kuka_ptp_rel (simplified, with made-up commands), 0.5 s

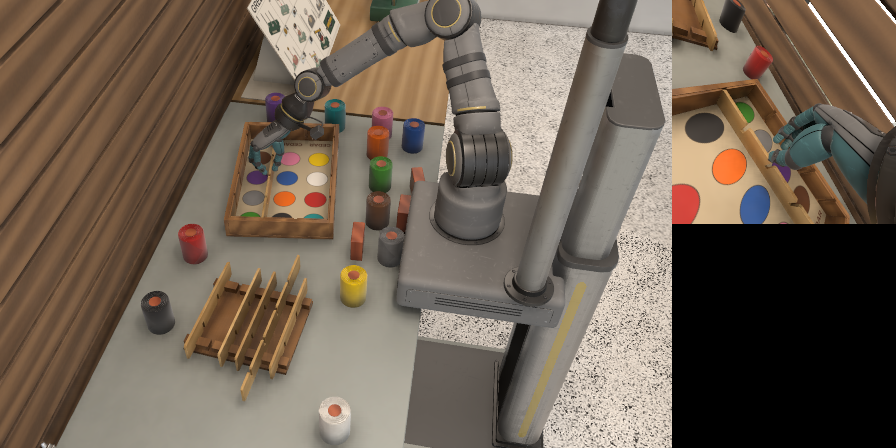R joints 74 42 60 113 -16 20 -41, 493 -91 889, 0 2 -100, 91 42 1, 11, tips 12 27 105, 18 50 106, 3 51 105. Torso joints 540. Base. Camera 138 1010 1878, 13 -69 -71, -98 -18 0

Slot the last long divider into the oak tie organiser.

PTP_REL {A1 -7.15, A2 11.50, A3 9.27, A4 -4.58, A5 -5.82, A6 20.84, A7 -20.58}
GRIP(12.5)
SET_index({index_x -1.0, index_y -0.2, index_z 0.0})
